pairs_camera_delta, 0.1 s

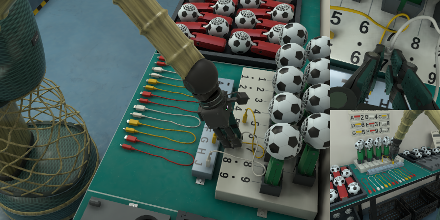R 184 80 1031, 43 70 57, -27 71 -65, 14. Camera 889, -5 -69 -73

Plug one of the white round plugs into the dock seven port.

position x=+0 y=-1 z=-1 rotation rx=-0.1 ry=+0.1 rz=-0.1 grip=+12
